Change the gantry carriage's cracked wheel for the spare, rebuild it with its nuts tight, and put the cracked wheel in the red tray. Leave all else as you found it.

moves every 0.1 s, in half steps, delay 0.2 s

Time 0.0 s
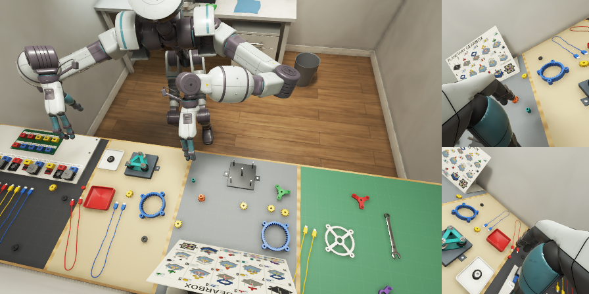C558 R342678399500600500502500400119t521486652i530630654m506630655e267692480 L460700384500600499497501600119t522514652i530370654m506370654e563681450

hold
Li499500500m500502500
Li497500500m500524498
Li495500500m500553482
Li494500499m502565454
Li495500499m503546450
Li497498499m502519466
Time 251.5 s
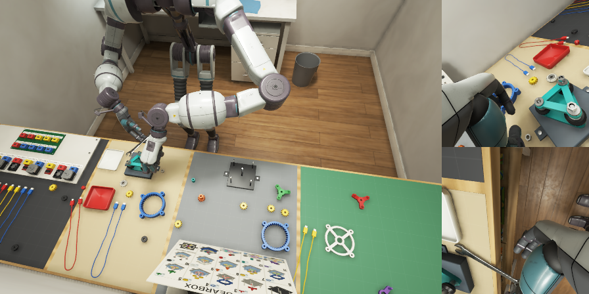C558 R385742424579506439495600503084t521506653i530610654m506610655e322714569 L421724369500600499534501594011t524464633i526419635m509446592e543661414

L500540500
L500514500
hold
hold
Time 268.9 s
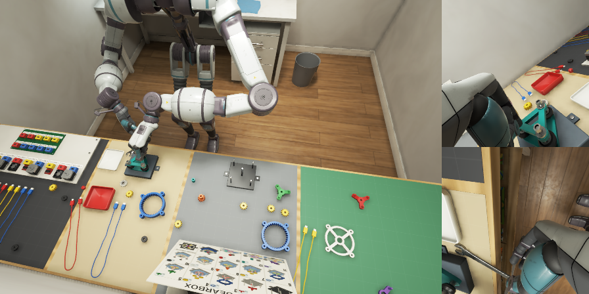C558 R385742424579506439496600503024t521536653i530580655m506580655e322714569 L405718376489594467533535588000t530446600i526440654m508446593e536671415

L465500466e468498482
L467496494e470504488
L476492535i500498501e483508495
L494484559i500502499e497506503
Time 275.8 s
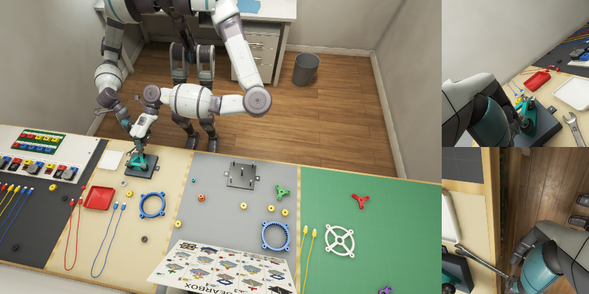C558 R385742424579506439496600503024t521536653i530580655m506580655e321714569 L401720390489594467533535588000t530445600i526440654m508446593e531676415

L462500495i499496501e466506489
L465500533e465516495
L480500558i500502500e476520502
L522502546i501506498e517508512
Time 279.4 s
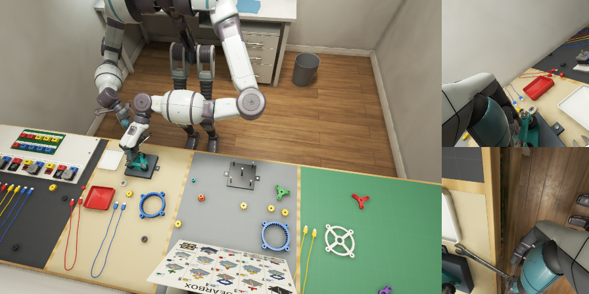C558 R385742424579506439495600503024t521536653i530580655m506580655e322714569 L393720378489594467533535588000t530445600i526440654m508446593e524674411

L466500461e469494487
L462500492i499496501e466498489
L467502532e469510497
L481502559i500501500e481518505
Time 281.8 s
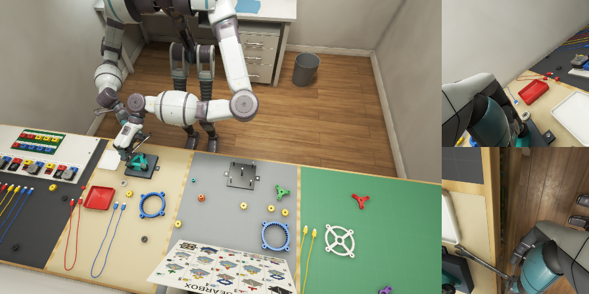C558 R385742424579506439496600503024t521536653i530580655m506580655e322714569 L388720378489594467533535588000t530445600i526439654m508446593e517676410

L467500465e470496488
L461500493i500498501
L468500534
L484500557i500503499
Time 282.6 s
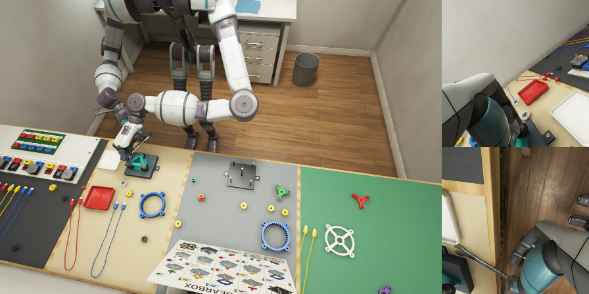C558 R385742424579505439496600503024t521536653i530580655m506580655e322714569 L388720378489594467533535588000t530445600i526439654m508446593e517676410

L467500465
L463500489
L474500506
hold
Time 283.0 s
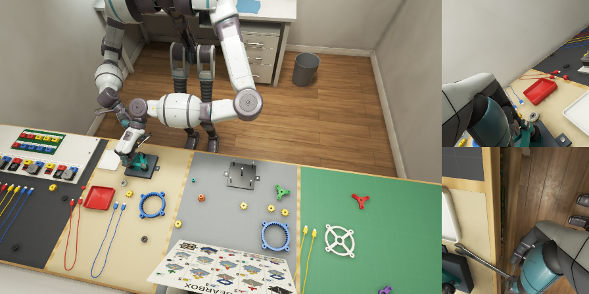C558 R386742424579506439495600504024t521536653i530580655m506580655e322714569 L389720371489594467533535588000t530445600i526439654m508446593e520673410

hold
L501502504i501503499
L499502508i501504499
L495502532i501505499
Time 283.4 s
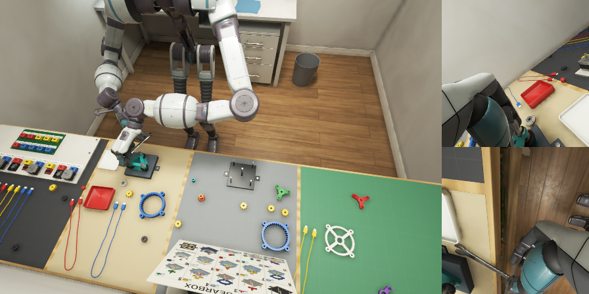C558 R385742424579506439495600503024t521536653i530580655m506580655e322714569 L386720371489594467533535588000t530445600i525438654m508446593e517674409

L494500553e493512503
L522500544e522502508
L557500510i501509497e553490511
L540500470i500501499e538486505
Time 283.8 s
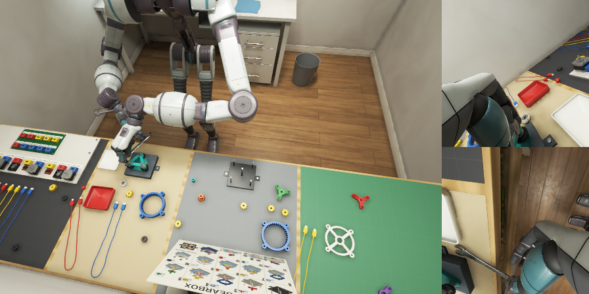C558 R385742424579506439496600504024t521536653i530580655m506580655e322714569 L385720378489594467533535588000t530445600i526439654m508446593e516675409

L496504454i499500500e497490493
L467500465i499499500
L462500495
L468500534
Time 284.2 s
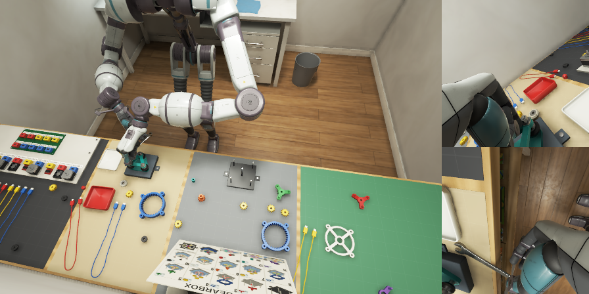C558 R386742424579506439495600503024t521536653i530580655m506580655e322714569 L391720372489594467532535588000t530446600i526441653m508446593e522673410

L483500558i500501500e480516504
L522502546e519506508
L557502510i501506498e554492513
L539500471i500502499e538486505
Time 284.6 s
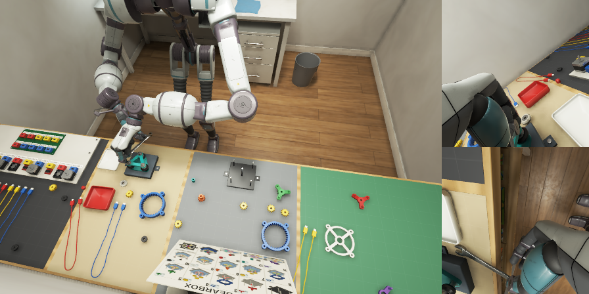C558 R385742424579506439496600504024t521536653i530580655m506580655e322714569 L385720376489594467533535588000t530445600i525436655m508446593e516675409

L496500454i500501500e497488493
L468504467i500499500e470498488
L464500493i500499500e470504491
L478490533i500502500e480506498
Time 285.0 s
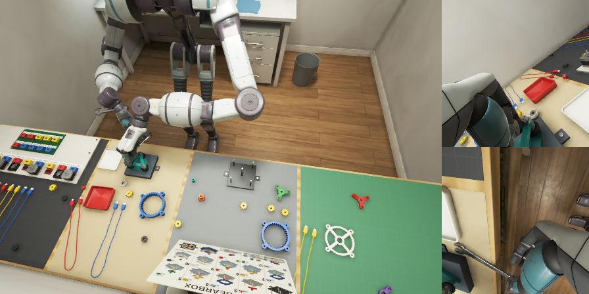C558 R386742424579506439495600503024t521536653i530580655m506580655e322714569 L391720373489594467533535588000t530446600i526441653m508446593e522673410

L497482559i501504499e494506502
L505484550
L506498523i501506498
Li500501500
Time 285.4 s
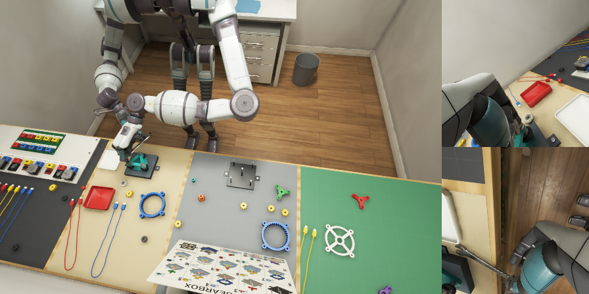C558 R385742424579506439496600503024t521536653i530580655m506580655e321714569 L387718378489594467533535588000t530445600i526439654m508446593e518674409

hold
hold
hold
L500498503i500501500
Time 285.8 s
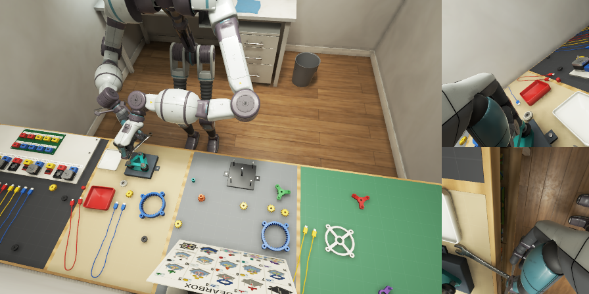C558 R385742424579506439495600503024t521536653i530580655m506580655e322714569 L388718379489594467533535588000t530445600i526440654m508446593e518674410

hold
Li500501500
hold
hold
L521508494
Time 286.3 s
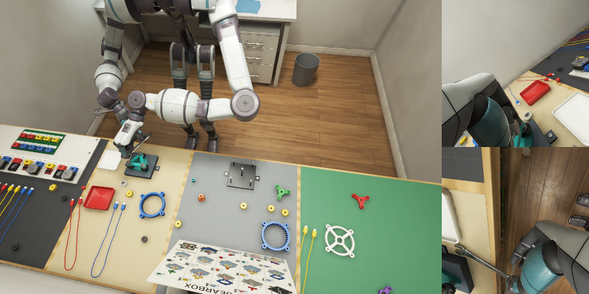C558 R385742424579506439495600503024t521536653i530580655m506580655e322714569 L387717380489594467533535588000t530445600i526440654m508446593e518674410

L539516484
L522516464e524492504
L488506453e490490490
L465500466e469494487
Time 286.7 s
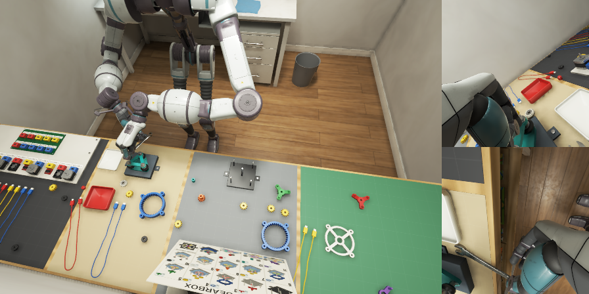C558 R385742424579506439496600503024t521536653i530580655m506580655e322714569 L391719378489594467533535588000t530445600i526441654m508446593e522674411

L465500495i500499500
L475492533
L495486558i500502499e494508502
L506488549i501504499
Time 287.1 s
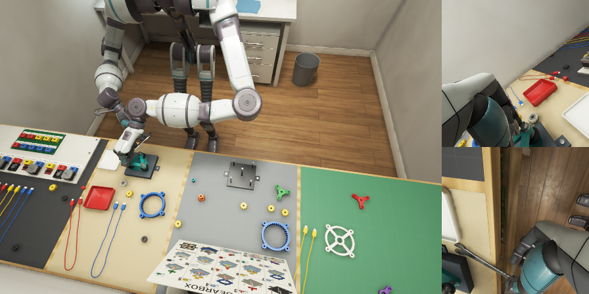C558 R386742424579506439495600503024t521536653i530580655m506580655e322714569 L389719371489594467532535588000t530445600i526439654m508446593e519673409

Li501504499
L503500503i501503499
Li500502500
hold
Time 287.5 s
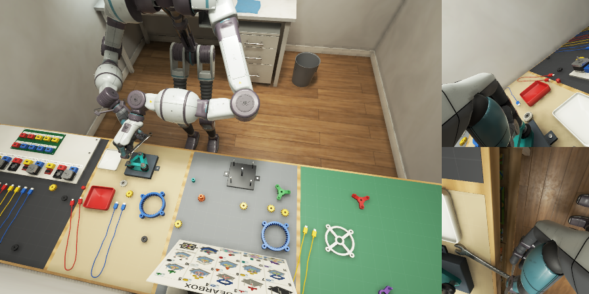C558 R385742424579506439495600503024t521536653i530580655m506580655e322714569 L387717380489594467533535588000t530445600i526439654m508446593e518674409

Li500502499
L512504498i500501500
L534514491
L531518475
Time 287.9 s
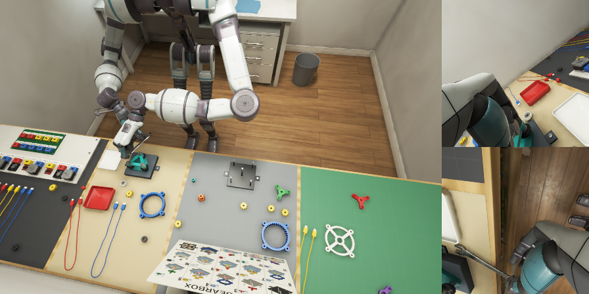C558 R385742424579506439495600503024t521536653i530580655m506580655e322714569 L387717379489594467533535588000t530445600i526440654m508446593e518674409

L503512456e505490496
L473504457
L462500479
L469496515
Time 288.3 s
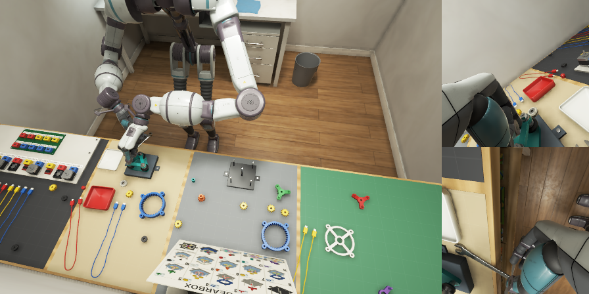C558 R386742424579506439495600503024t521536653i530580655m506580655e322714569 L392720375489594467533535588000t530446600i526440654m508446593e522674411

L486488550e487508500
L501486558e498504501
L506494536i501505498
Li500501500
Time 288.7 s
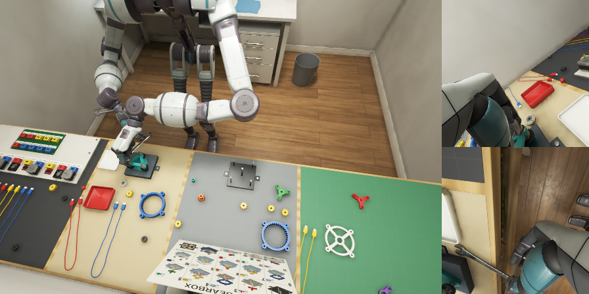C558 R385742424579506439496600504024t521536653i530580655m506580655e322714569 L386718375489594467533535588000t530445600i525437655m508446593e517674409

L500500500
hold
hold
L512478498502502499500
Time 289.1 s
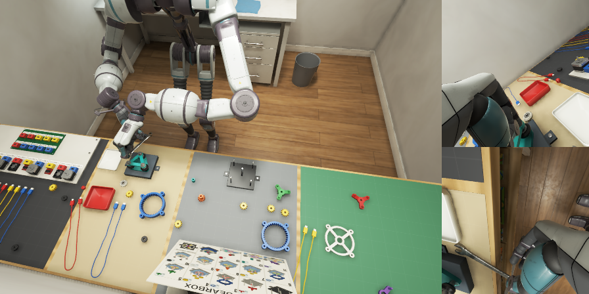C558 R385742424579506439495600503024t521536653i530580655m506580655e322714569 L387717380489594467533535588000t530446600i526440654m508446593e518674409

L525456495504502499500
L551452487506506498500e557458497
L575468485510510497500e585450506
L596474479512512496500e608444518
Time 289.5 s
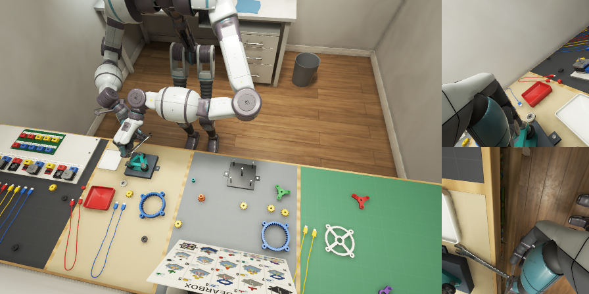C558 R385742424579506439496600503024t521536653i530580655m506580655e322714569 L389713379489594468534534588000t530446600i526440654m508446593e520672409

L607478480515512496500e615442531
L610480477513512494500e617438536
L610482477515512493500e611438541
L610482477515514493500e605438547
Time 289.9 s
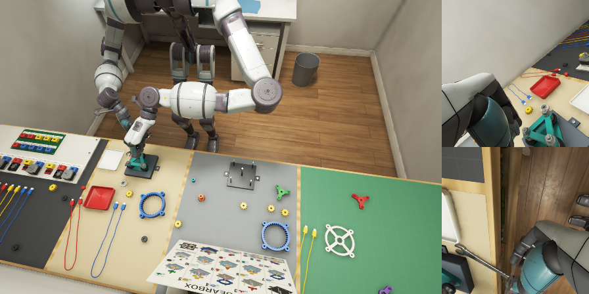C558 R385742424579506439495600503024t521536653i530580655m506580655e322714569 L407707376490597476541526587000t530446600i526440654m508446593e540661412

L610480477515514493500e598438552
L610482477515514493500e590440553
L610480477513512494500e581440555
L610484477514512491500e572444555
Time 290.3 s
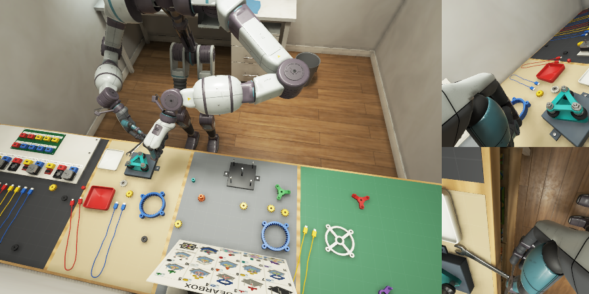C558 R385742424579506439496600503024t521536653i530580655m506580655e322714569 L430704372493599486550515585000t530446600i526440654m508446593e562649421

L606482478514512491500e560450552
L590482481512512493500
L571488483509508495500
L539494491505504496500
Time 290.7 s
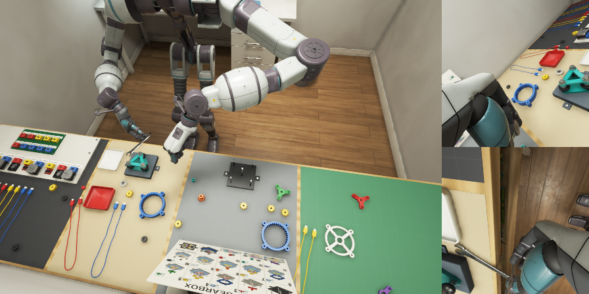C558 R385742424579506439495600503024t521536653i530580655m506580655e322714569 L450700368497600494557506582000t530446600i526440654m508446593e577637432

L515498496
hold
hold
hold
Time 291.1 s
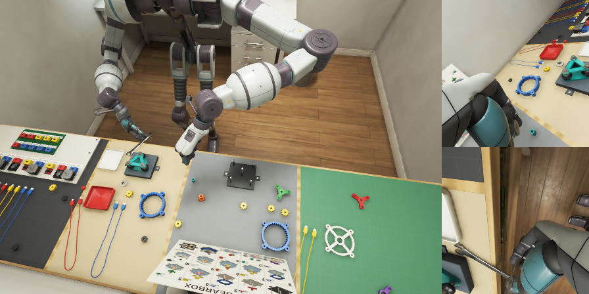C558 R385742424579506439495600503024t521536653i530580655m506580655e322714569 L462698366500600499562501579000t530446600i526440654m508446593e582634437

hold
L500502500
hold
hold
hold
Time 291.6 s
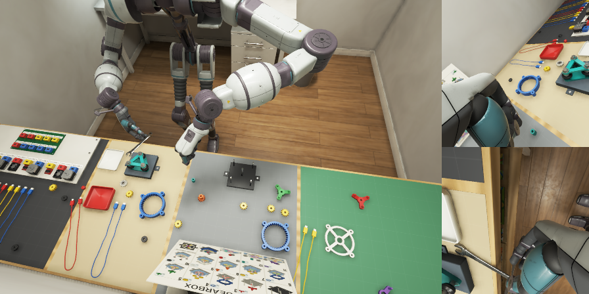C558 R385742424579506439495600503024t521536653i530580655m506580655e322714569 L462698366500600499561500579000t530446600i526440654m508446593e582634437

R509500492500496500500t501503500i500498500m500498500
R520500484502494499500i500499500m500499500
R526500479t501508498i500496499m500497499
R526502481500498500500t500501500i500499500m500499500
R515500490i500499500m500499500
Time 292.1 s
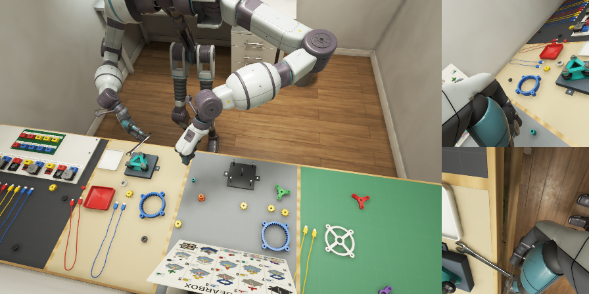C558 R387741422581505441496600503020t521538653i530579655m506579655e322715567 L462698366501600499561500579000t530446600i526440654m508446593e582634437

R506500498 L500500500
R500500500
Rt500499500
Rt500502500i500499500m500498500
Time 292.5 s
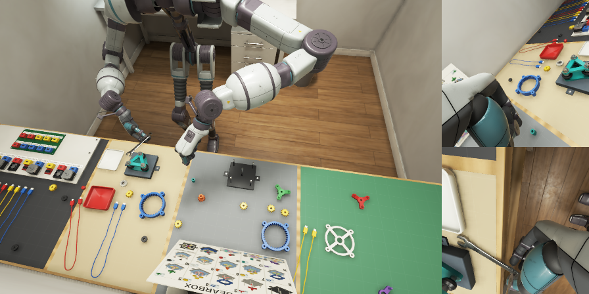C558 R391742420581505442496600503018t521540653i530577654m506578655e323717563 L462698366500600499561500579000t530446600i526440654m508446593e582634437

Rt500505500i500496500m500495500
Rt500505500m500495500
Rt500505500i500496500m500495500
Rt500505500i500496500m500495500
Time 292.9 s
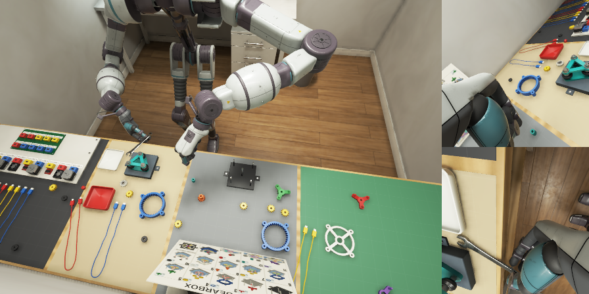C558 R391742420581506442496600503012t522542653i530575654m506574655e323717563 L462698366500600499561500579000t530446600i526440654m508446593e582634437

Rt500505500i500496500m500495500
Rt500500499i500495500m500495500
Rt500499499i500495500m500500499
Ri500495500
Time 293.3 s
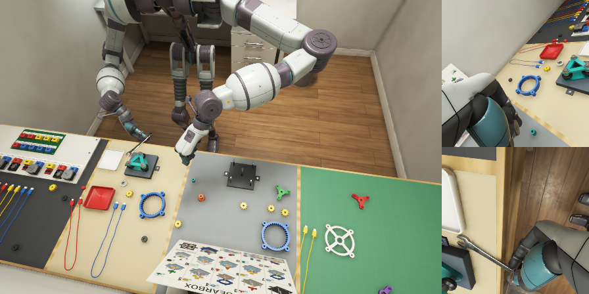C558 R391742420581505442496600503003t521546654i530570655m506569655e323717563 L462698366500600499561500579000t530446600i526440654m508446593e582634437

Rt501510498i500497499m500497499
Rt502517495i499493496m500493498
Rt501514496i499494496m500495498
Rt501513496i500493497m501494498
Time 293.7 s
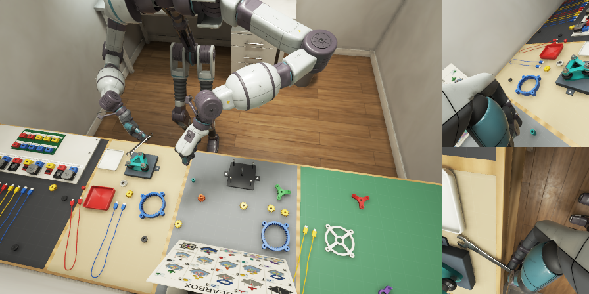C558 R391742420581506442496600503000t522547653i530567655m506568654e323717563 L462698366500600499561500579000t530446600i526440654m508446593e582634437

Rt502515495i500491497m501494497
Rt502517494i500490496m501493497
Rt502515495i499491497
Rt501514495i499492497m500494497
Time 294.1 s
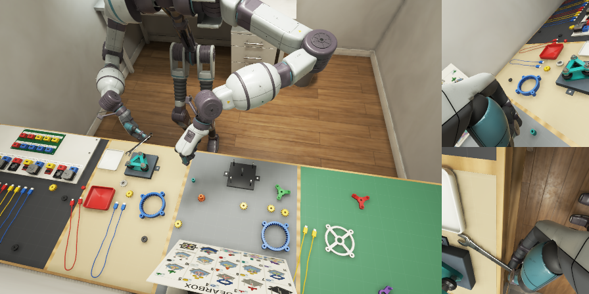C558 R391742420581505442496600503000t521548653i530567654m506568655e323717563 L462698366500600499561500579000t530446600i526440654m508446593e582634437

R500496500t501513496
R500480500i500493497
R500458500t501512496
R500430500
R499412498500498500500
